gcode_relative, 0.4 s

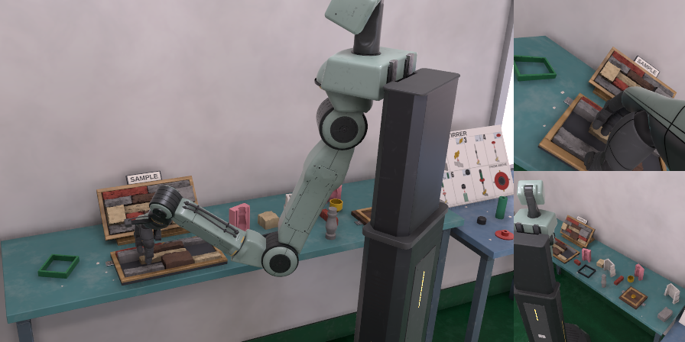R 573 222 878, 7 3 -100, 86 -51 4, 40, tips 20 27 148, 31 86 150, 8 85 150, -14 50 70. Base. Camera -587 1273 1802, 54 -74 -39, -80 -59 2

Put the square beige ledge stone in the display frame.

G91 G1 X-34.9 Y-67.4 Z50.8 A1.5 B-8.3 C0.6 S67.4
M100 (thumb) -0.1 -10.1 0.0
M100 (index) -0.2 11.2 0.1
M100 (middle) 0.0 10.6 0.1
M100 (ring) 0.0 -2.1 6.2
